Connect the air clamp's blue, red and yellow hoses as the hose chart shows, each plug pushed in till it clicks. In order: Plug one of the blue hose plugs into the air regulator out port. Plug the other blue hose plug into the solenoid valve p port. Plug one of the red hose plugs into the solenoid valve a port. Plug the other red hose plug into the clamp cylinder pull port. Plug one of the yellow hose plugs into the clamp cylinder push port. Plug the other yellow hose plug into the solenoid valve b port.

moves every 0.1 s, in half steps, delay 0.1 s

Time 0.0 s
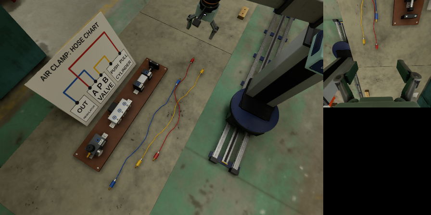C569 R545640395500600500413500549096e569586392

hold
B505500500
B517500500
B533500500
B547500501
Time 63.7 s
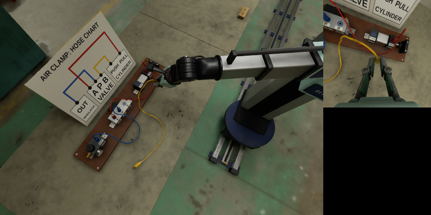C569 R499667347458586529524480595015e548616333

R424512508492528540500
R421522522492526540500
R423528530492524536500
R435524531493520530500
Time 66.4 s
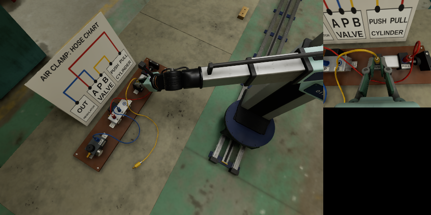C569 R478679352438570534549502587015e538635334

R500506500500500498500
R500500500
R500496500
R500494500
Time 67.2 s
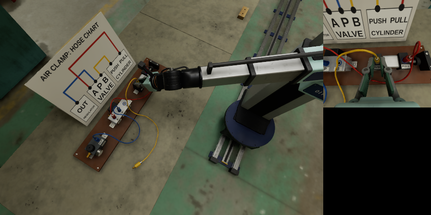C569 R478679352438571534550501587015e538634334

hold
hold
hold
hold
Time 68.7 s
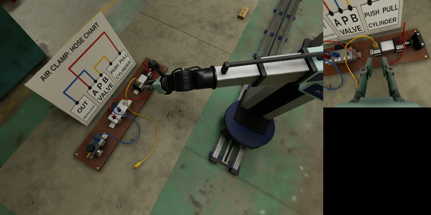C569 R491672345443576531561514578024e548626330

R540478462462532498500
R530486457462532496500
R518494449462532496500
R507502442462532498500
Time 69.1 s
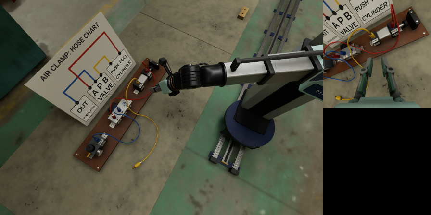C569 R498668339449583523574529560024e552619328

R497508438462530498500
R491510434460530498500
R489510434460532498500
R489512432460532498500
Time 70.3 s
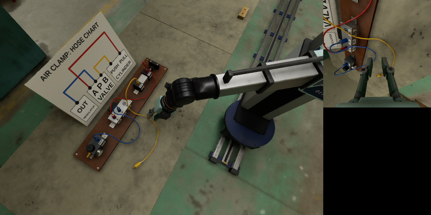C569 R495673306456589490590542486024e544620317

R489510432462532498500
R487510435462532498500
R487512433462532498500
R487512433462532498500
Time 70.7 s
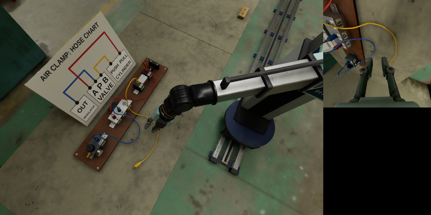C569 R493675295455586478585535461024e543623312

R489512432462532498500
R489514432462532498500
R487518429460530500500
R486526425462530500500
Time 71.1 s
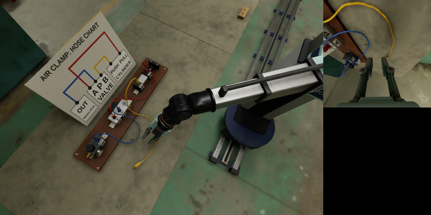C569 R491676285451582470577525442024e543627307

R486534425464530500500
R487538431466528498500
R489534440472522499500
R492530456480516499500
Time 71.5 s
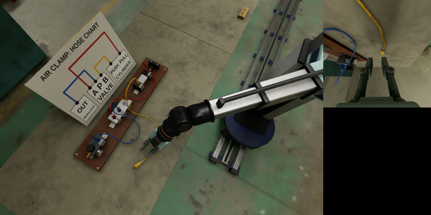C569 R488682271445574461564508424024e543635300

R495518474
R497508488494504500500
hold
hold
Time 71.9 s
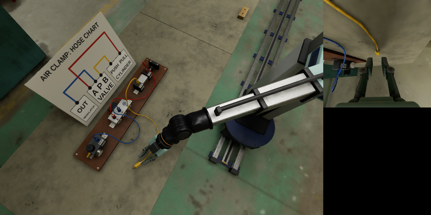C569 R487685266443571459559501419024e543640296

hold
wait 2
R492512490
R481524483
R471536475500498498500
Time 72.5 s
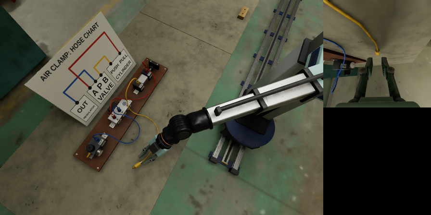C569 R487686265442570459558500419024e543641296

R467542476
R475536481
R485528489
R494516496
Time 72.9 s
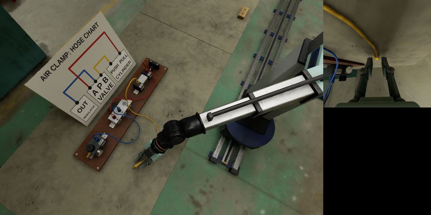C569 R482692262443571458559500419024e538646293

hold
hold
R500500500502500500476
hold
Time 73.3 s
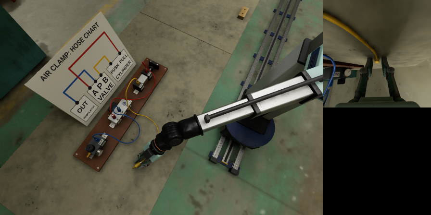C569 R481694261443571458559500419024e537648292

hold
hold
hold
hold
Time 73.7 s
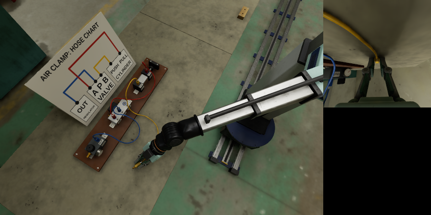C569 R481694261443571459559500419015e537648292

R500482508502498500500
R501464516508494502500
R499436530516486501500
R500422540524478501500
R498428546532472501500
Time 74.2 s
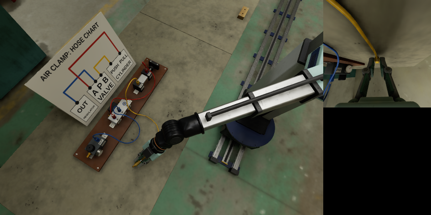C569 R481689263444572460562504421015e537643293

R498444550536470502500
R498466550538470502500
R496478550538468502500
R498486548538468502500
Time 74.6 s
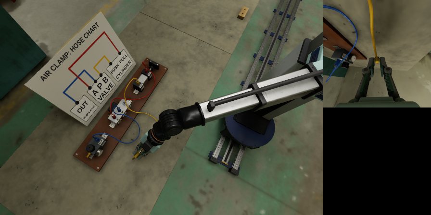C569 R481679271450579465573518435015e534631297

R498488548538468502500
R498488548538468502500
R498488548538470502500
R498490548540468502500
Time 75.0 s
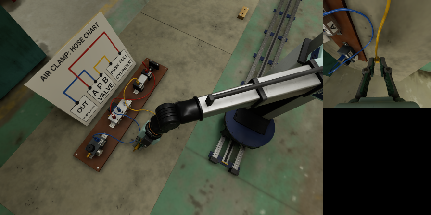C569 R481677278454584473582530452015e531626300

R498488548540468502500
R496488548540468502500
R496488550538470502500
R496488548538470502500
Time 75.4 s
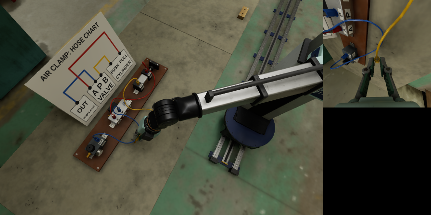C569 R481675287456589486589540479015e530622301

R498488548538468502500
R498488548538468500500
R498488548538468500500
R498486548538470502500
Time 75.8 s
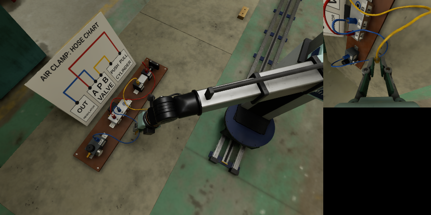C569 R480673295457590498590543505015e529620303

R498486548538468502500
R498486548540468502500
R496488548540468502500
R496488548538470502500
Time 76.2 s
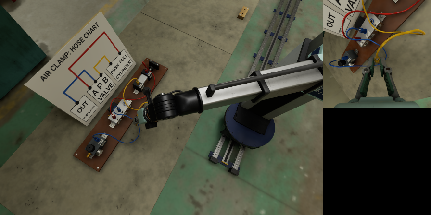C569 R480670303455589509586540530015e529618304

R496488548538470502500
R492488548538468502500
R488492547538468502500
R478500545538468502500
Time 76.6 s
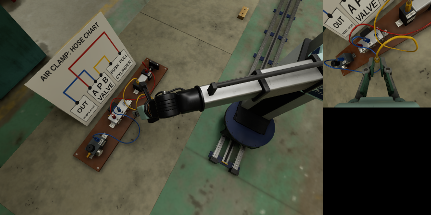C569 R479668312452585521578532553015e531619305

R470506543538468502500
R458514542538468502500
R450520540538468502500
R444524537536470502500
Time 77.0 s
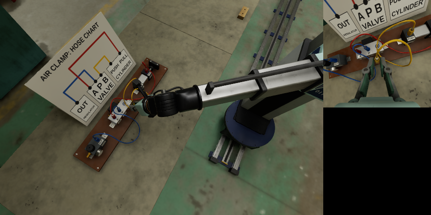C569 R475669319446579529566519573015e530622308

R445524533534474502500
R455520524526478503500
R467516518520484503500
R482508511512490501500
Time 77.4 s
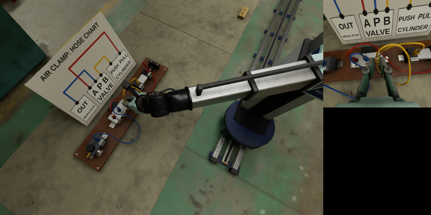C569 R467672324441573534555505584015e524629310

hold
hold
hold
hold
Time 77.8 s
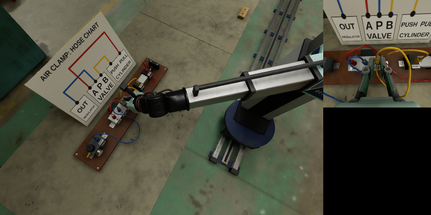C569 R463674326438570536550500587015e523631310

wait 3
R500506502498500500500
R500514504496500500500
R500518506
R500518504
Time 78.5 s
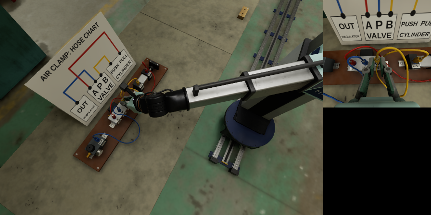C569 R463675326438570535550500587015e523631311

R500516502
R500514500
R500512500
hold
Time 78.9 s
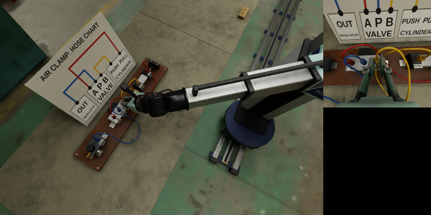C569 R464677327438570534550501587015e523634311

hold
hold
R498512502
R498518502
R496524504498500496500
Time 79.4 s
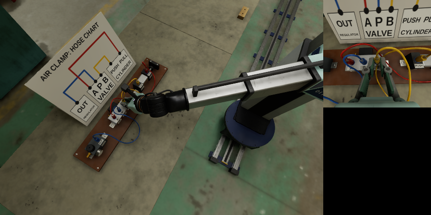C569 R464678326437570534549501587015e523634311

R496526504
R496530504
R496534504
hold
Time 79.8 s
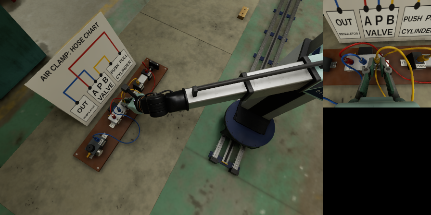C569 R464679326437570534549502587015e523636312

hold
R498518502
R500510502500502496500
R500504502
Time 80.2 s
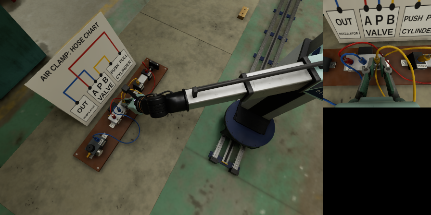C569 R463680326437570534549502587015e523637312

R500500502
hold
hold
hold
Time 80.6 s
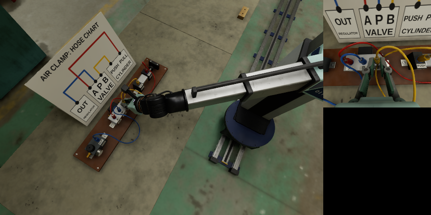C569 R463680326438570534549501587015e523636311

hold
R500504502
R498510504498500498500
R498516504
R496526504498500496500
R496536504498502494500
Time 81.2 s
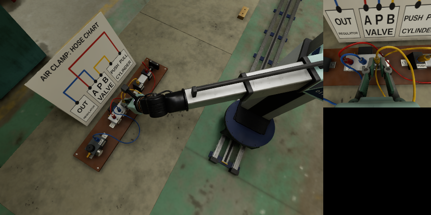C569 R463680326438571534549502587015e523636312

R496538504
R496536504498502494500
R498520504500502496500
R500502502500502498500
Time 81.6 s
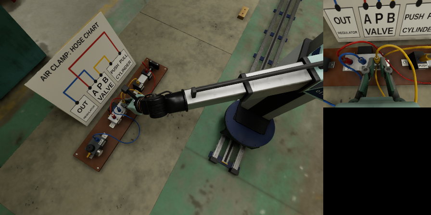C569 R463681326438570534549502587015e523637312

R502494502
R502490502500500500500
R502488502
hold
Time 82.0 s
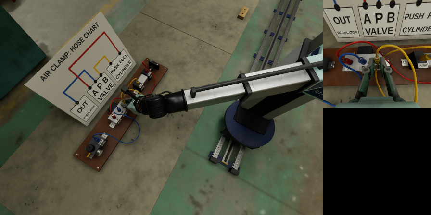C569 R463681326438571534549502587015e523637312

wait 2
R502496502
R500500500
hold
R500500500502502500510
